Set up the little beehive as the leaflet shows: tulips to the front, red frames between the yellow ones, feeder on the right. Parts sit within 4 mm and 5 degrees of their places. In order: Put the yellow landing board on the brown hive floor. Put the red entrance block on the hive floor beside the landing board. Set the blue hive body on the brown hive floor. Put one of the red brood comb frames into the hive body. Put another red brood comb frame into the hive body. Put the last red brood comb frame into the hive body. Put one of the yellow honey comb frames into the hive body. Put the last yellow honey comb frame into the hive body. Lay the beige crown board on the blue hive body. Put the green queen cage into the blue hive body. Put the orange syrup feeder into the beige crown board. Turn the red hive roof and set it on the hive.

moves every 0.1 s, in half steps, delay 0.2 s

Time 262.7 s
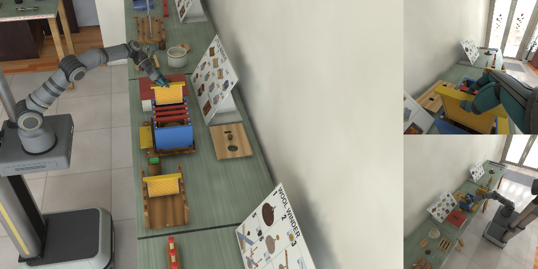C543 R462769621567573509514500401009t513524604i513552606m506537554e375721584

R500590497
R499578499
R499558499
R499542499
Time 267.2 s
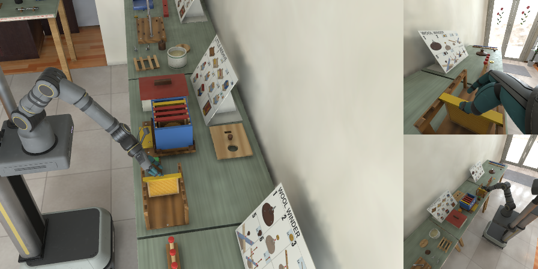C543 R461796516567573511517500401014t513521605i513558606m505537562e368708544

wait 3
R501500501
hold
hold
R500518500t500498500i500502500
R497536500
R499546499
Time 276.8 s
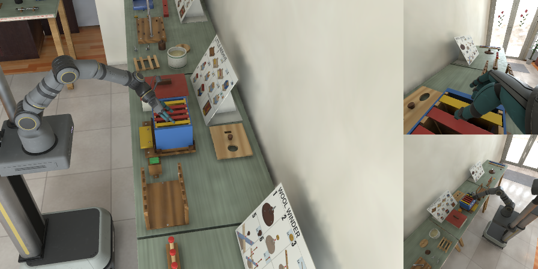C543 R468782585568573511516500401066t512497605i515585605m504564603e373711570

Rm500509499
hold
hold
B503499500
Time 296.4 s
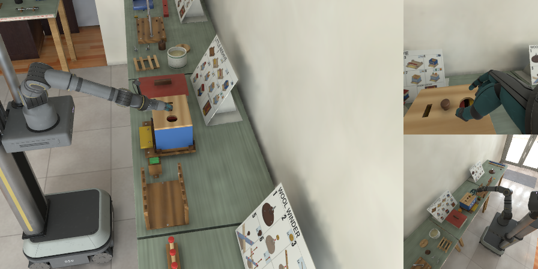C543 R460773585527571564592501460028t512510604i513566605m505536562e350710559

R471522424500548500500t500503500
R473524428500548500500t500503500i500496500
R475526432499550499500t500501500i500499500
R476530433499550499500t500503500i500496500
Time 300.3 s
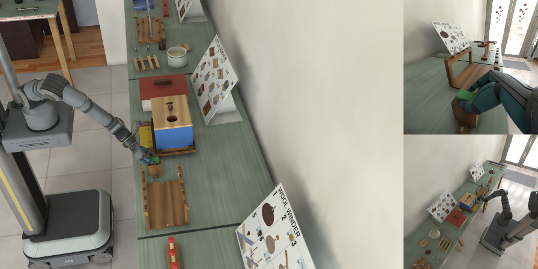C543 R448815550570571511516500401011t513523605i513555606m505536562e363722558

R500468500t501507499i501494499m500500497
R500440500
R500416500t501505499i501495499m500500497
R500394500t500504499m500500499e451430534
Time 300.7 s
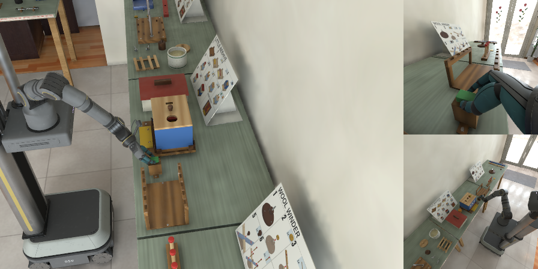C543 R448812550570571511516500401010t513523604i513554605m505537558e362719559

R500376500e442426545
R500366500
R501362501i500496499
R502362513
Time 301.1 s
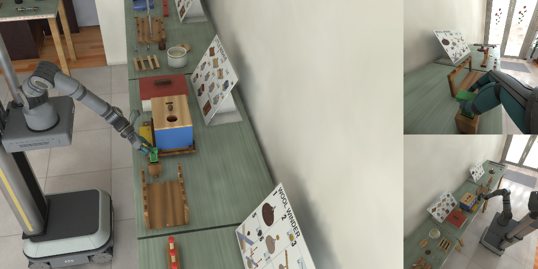C543 R448795550570571511516500401010t513523604i513554605m505537557e353707566

R508366531
R513382557
R521406585
R525434610
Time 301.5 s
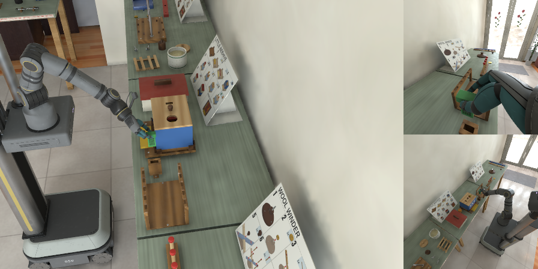C543 R449772552570571511516500401010t513523604i513554605m505537557e343698578

R529458624
R529476633
R530488636e540516506
R530496636
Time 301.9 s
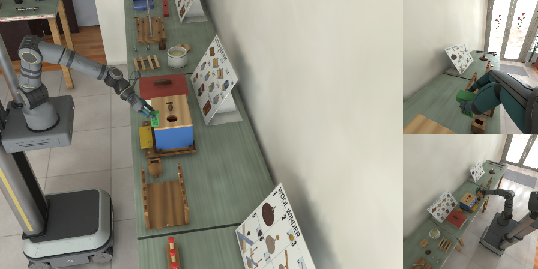C543 R453761570570571511516500401010t513523604i513554605m505537557e344697583

R530502636
R529506633501498499500
R528514629
R524524615
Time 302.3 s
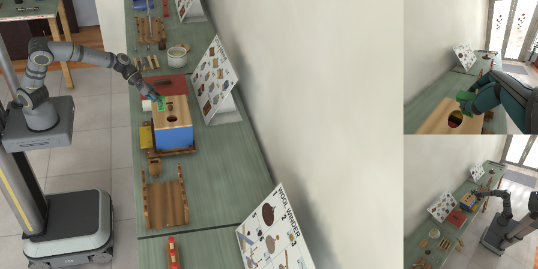C543 R458760593570571511516500401010t513523604i513554605m505537557e353702585

R522536596
R516544573
R510548546
R506540524
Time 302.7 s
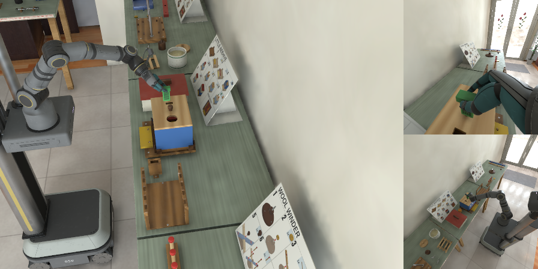C543 R462764612570571512517500401010t513523604i513554605m505537557e364708590

R502526510
hold
hold
hold
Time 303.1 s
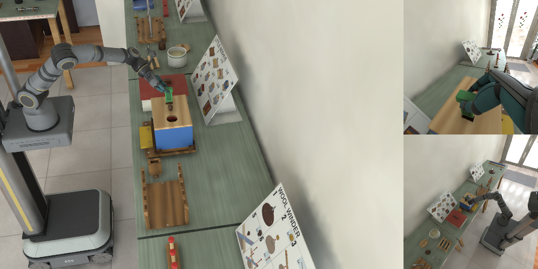C543 R463771617570570512517500401010t513523604i513554605m505537557e367711591

hold
hold
R501498499
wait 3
R500502497501500501500
R500506494504498501500
R500518494
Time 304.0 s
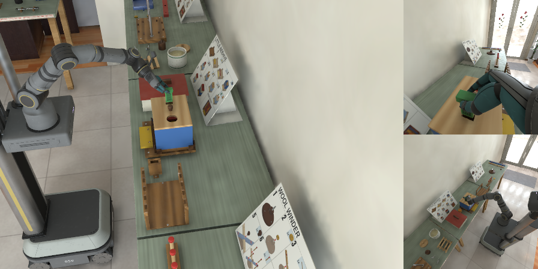C543 R463771617570570512517500401010t513523604i513554605m505537557e367711591

R501532496
R500548497
R500560500
R500560500
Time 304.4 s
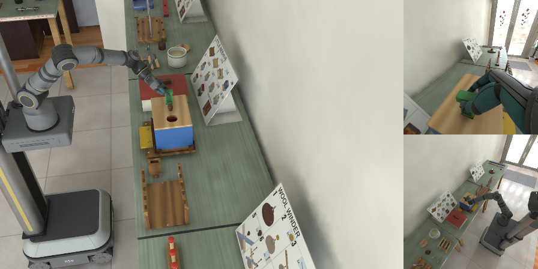C543 R463776616570570514518502402010t513523604i513554605m505537557e368712591

R500554500
R499542499
R499532499
R499520499
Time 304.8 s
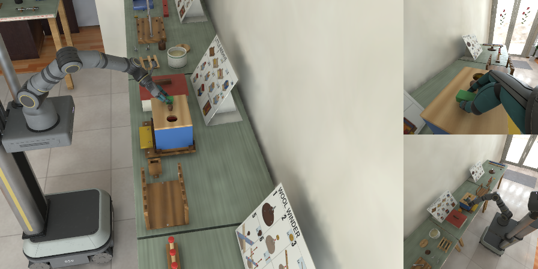C543 R463785616570570514518502402010t513523604i513554605m505537557e371715592

hold
hold
hold
Rt500502500i500498500
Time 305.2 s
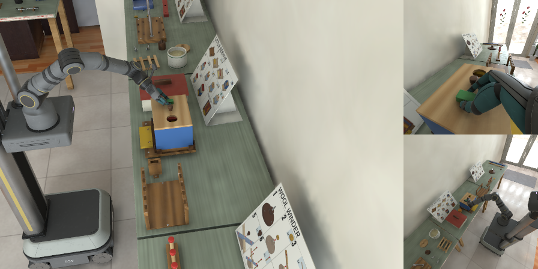C543 R463787616570570514518502402010t512523604i513554606m505537557e372716592

Rt500499500i500499500
Ri500501500
R501500499t500499500i500502500
Rt500498500i500503500
Rt500497500i500504500
Rt500496500i500507500m500500502
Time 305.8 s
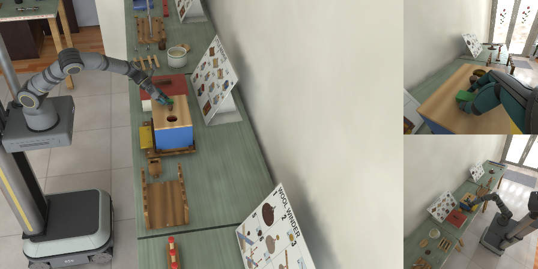C543 R463787616570570514518502402013t512521605i513555606m505537557e372716592

Ri500507500m500501503
Rm500501503
Rm500500504
R500490500
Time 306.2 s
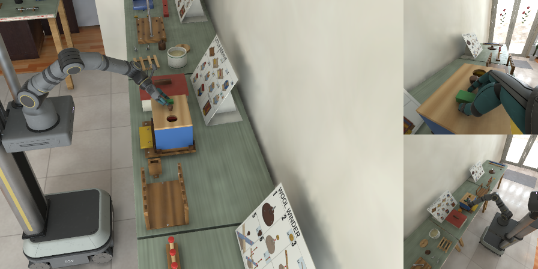C543 R463787616570570514518502402020t512517605i513562605m505537559e372716592

R500474503
R500456503t501501500i500499500
R500444500i500498500e485482492
R500450500
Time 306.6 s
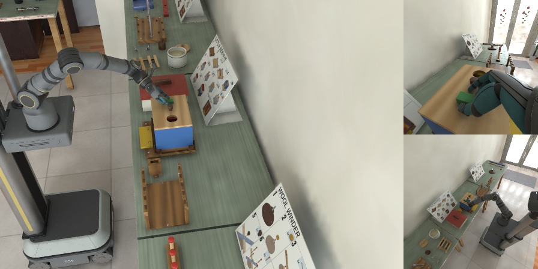C543 R463784617570570514518502402020t512517605i513563605m505537562e371715592

Ri500498500
R500486500
hold
hold
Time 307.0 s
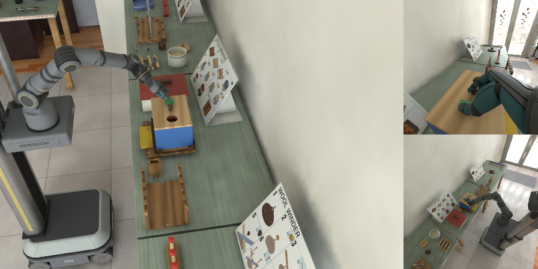C543 R463778617570570514518502402018t513518604i513561605m505537562e369713591

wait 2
Rt500497501i500504501m500500504
Rt499488501i501514501m499504519
Rt500479500i501522500m498524537
Rt500476498i504523498m498544536
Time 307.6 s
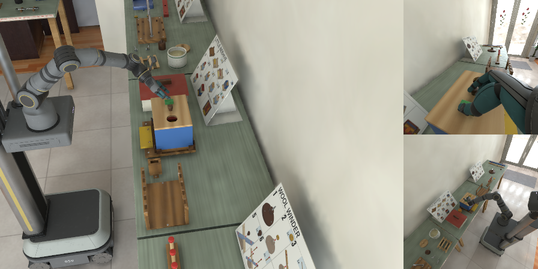C543 R463778617570570514518502402025t513514605i513566607m505536569e369713591

Rt500482498m499544522
Rm500531506
Rm500515500
hold
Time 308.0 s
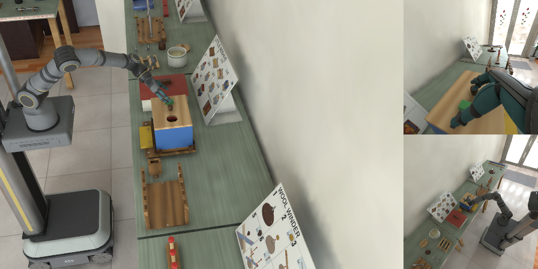C543 R463778617570570514518502402081t512490603i517588605m503583606e369713591

Ri501501500
hold
hold
R504484511500498500500t500507501i500498501m500497500
R505472528499494501500t500509501i500493501m500495500
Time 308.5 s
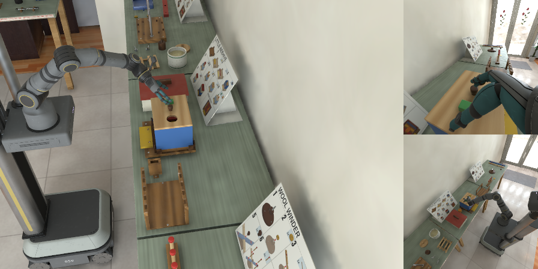C543 R463778617570570514518502402081t512489603i518589604m503589605e369713591

R511470560499488501500i500496501m500495500
R515484588499480504500i500497500m500495500
R521508609498470506500i500501499m500495500
R521532618496462507500
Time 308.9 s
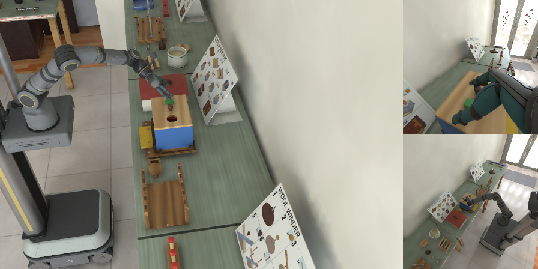C543 R464774625568571518524501403071t513498604i518580607m503584605e370714593

R518564607496458507500i500503498
R517592587496456507500i500503498
R512614556496458504500i500504498
R508624531496460504500t500504501i500506499m500499500
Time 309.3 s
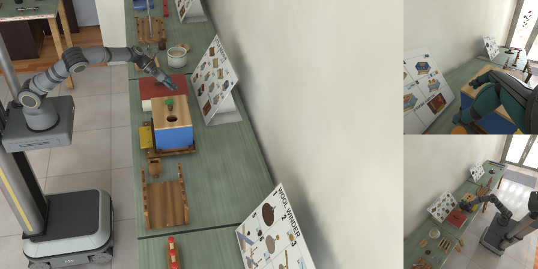C543 R467783644559575530544501410069t512498604i517579607m503580605e375721599

R502618513496466504500t500500501m501500500
R500606503497472503500t500499500i500502498e525546490
R500588497497482503500i500499499
R500568497499488501500i500497499
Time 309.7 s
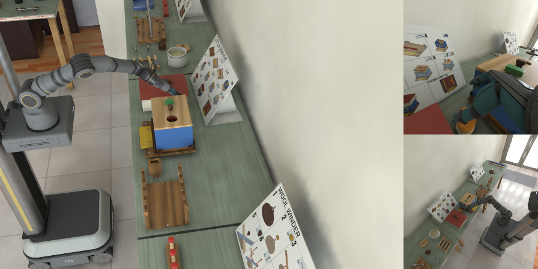C543 R468802648550577539562500421070t512499605i517583606m504580605e380729600

R500542497t500504500i500499500m499499500
Rt501500500i500499500m499500500
Rt500499500
hold
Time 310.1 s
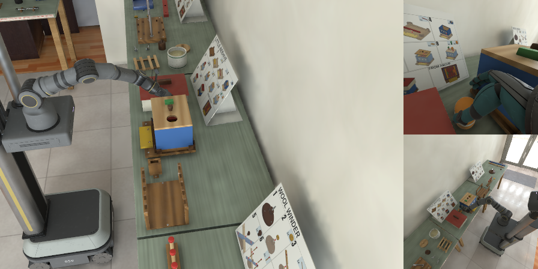C543 R468811648548578541566500425068t513500605i517581605m503580605e382734599

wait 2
R500518500
R499536501501500501500
R499550501
R500554500
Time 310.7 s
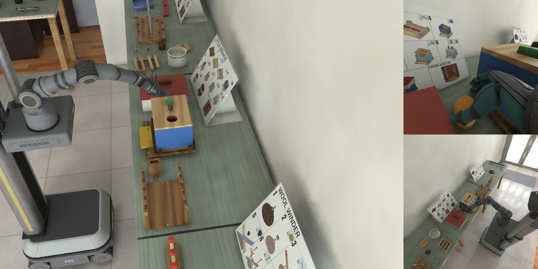C543 R468813648548578541566500425070t512498604i517580605m503580605e382735600

R500546497
R499538499
R499522499
hold
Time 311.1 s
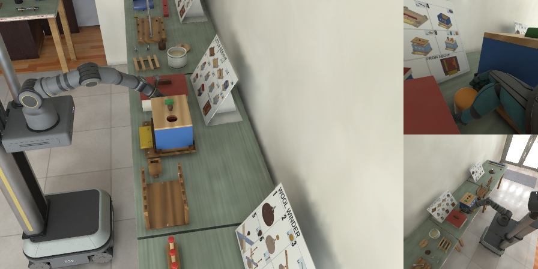C543 R467821648547578541566500425070t512498604i517580605m503580605e384740601

hold
hold
Rt500503500i500497500m500497500
Rt500505500i500495500m500495500
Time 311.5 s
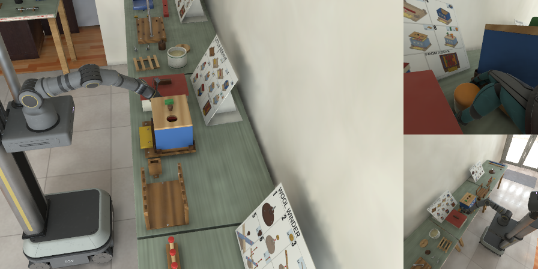C543 R467824648547578542566500425069t512498604i517580605m503580605e384741602

Rt500505500i500495500m500495500
Rt500505500i500494500m500495500
Rt500505500i500495500m500495500
Rt500505500i500494500m500495500
Rt500505500i500495500m500495500
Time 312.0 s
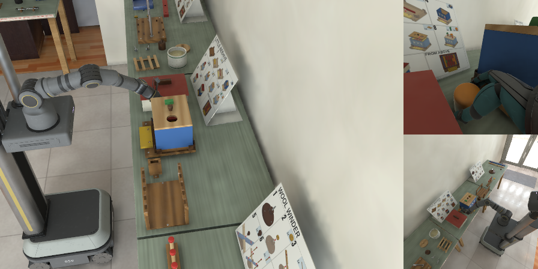C543 R467824648547578542566500425057t513504604i517574605m503574605e384741602

Rt500502500i500499500m500499500
Rt500507500i500496500m500499500
Rt501513500i500493500m500497500
R500496500t501515499i500491499m500496499
R500480500i500490499m500494499
R500456500
R500428497501502499500
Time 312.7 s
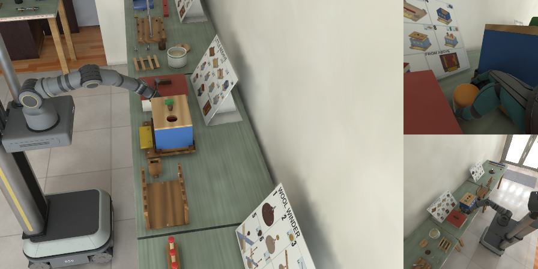C543 R467823649547578542566501425051t513508605i518570605m503571605e384741602

R499404499501506499500
R499386499500510500500
R499372499500512500500
R499364499500514500500e472442489
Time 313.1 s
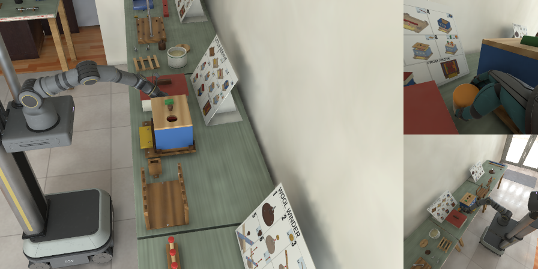C543 R467812649548577541564500423050t513507605i518570605m503570605e381732600

R499362499500514500500
R497364495500516500500
R498366485500516500500
R498378460500518500500
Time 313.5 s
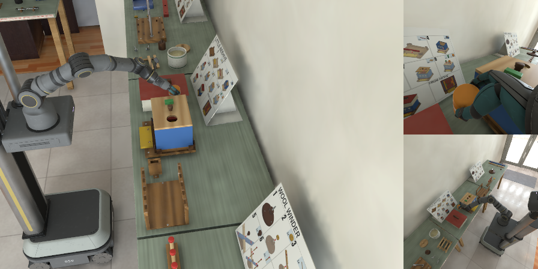C543 R467790648551577537558500419050t513507605i518570605m503570605e376723599

R499392432499518501500
R500416404500518500500
R500440385500518500500
R499464374500518500500
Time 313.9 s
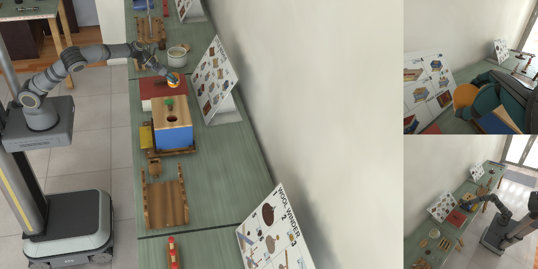C543 R467770641555578532549500413050t513507605i518570605m503570605e370715595

R499482368500518500500
R499496365500518500500
R499506365500518500500
R499516371499516501500
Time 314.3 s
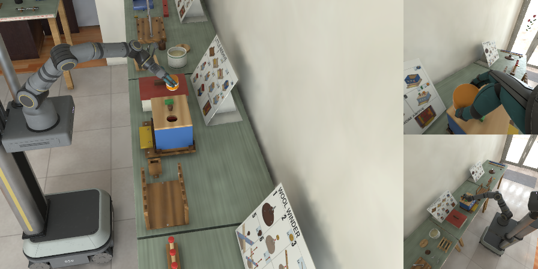C543 R467764620558577526540500409050t513507605i518570605m503570605e364709587

R500524380499514501500e485496460
R498538400499512501500
R499548422500510500500
R500554449
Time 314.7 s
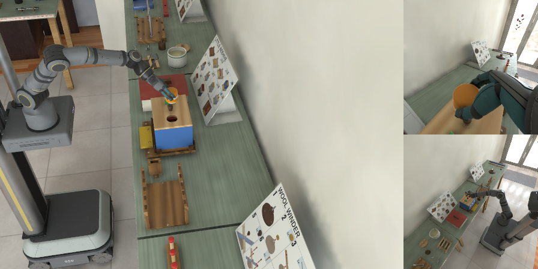C543 R467767599560578520532500405050t513507605i518570605m503570605e361708581

R500550470500504500500
R499534486
hold
hold
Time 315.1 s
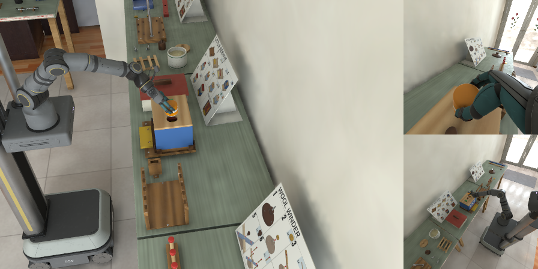C543 R467775590561577518528500404050t513507605i518570605m503570605e363710579

hold
hold
R502500494501500501500
R505504491502500504500
R504512493
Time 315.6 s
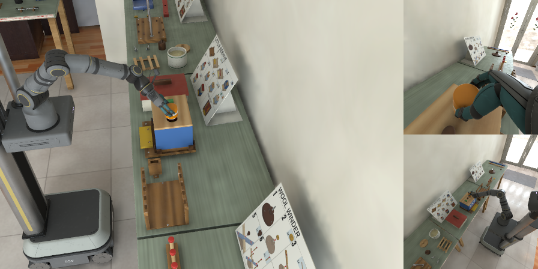C543 R467777590560578518528500404050t513507605i518570605m503570605e363710579

R503520497
R501524499501500501500
R500524500
R500516500
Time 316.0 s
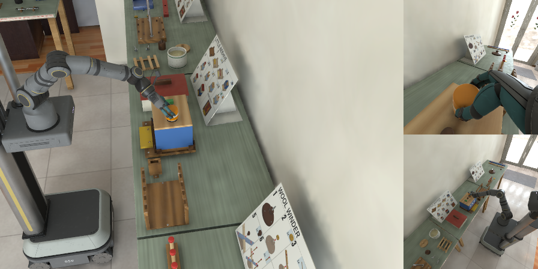C543 R468780589559579519528502404050t513507605i518570605m503570605e365711578

hold
hold
hold
Rt500507500i500496500m500498500
Rt499500500i499500500m499500500
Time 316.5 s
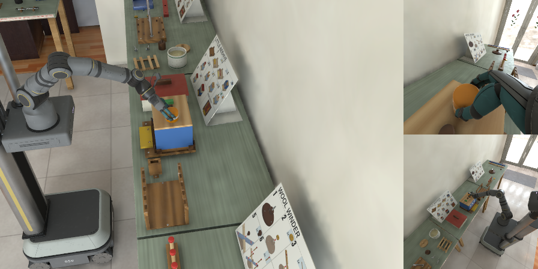C543 R468782589559579519528502404054t513505605i518572605m503572605e365712578

Rt500499500i500501500m500501500
Rt500499500i500502500m500502500
Rt500498500i500502500m500502500
Rt500497500i500503500m500503500
Rt500494500i500506500m500506500
Rt500496500
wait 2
R500492500m501501500
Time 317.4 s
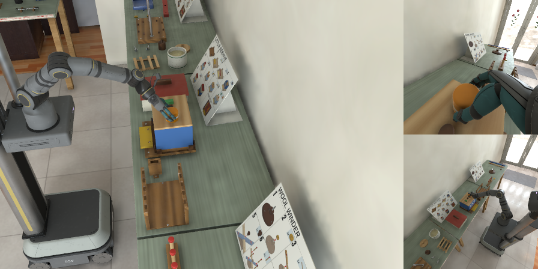C543 R468782589559579519528502404065t513500605i518578605m503578605e365712578

R499480501
R499464501
R499450501
R500444503
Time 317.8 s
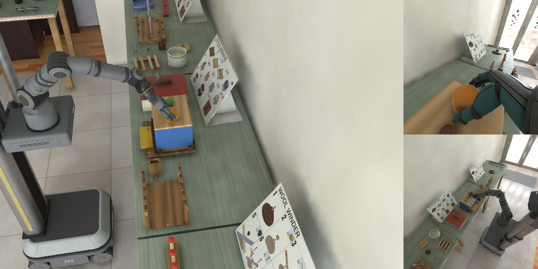C543 R468779589559579519528502404066t512500605i518578605m504579605e364711578

R500442500
R501454499
R501472499
hold
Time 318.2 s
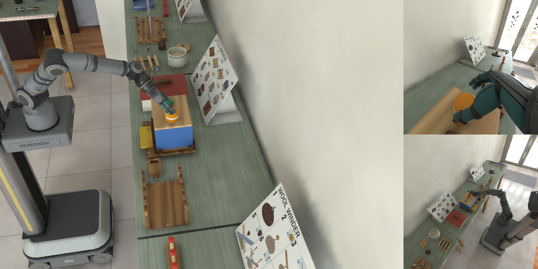C543 R467770590559579519528502404066t512500605i518578605m504579605e362708579

hold
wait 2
R501498501499498499500
R506496502494496498500
R513492506488492492500
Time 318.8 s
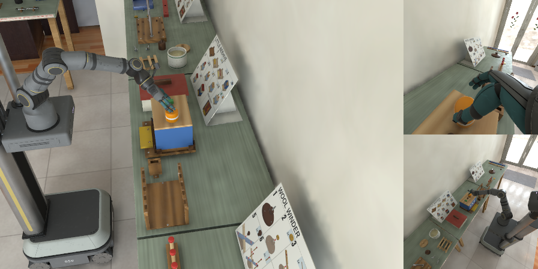C543 R468769590559579519528502404066t512500605i518578605m504579605e361708579

R522486511481486488500
R531480519474480485500
R537474530468472482500
R542470543462466477500
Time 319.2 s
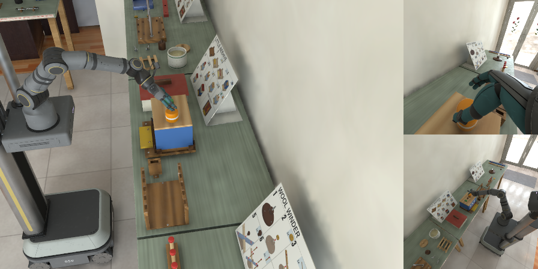C543 R470767591561577516533493406066t512500605i518578605m504579605e362708580

R545466561456458474500
R545466579450452472500
R540466600446444471500
R533470620443438471500e515510537
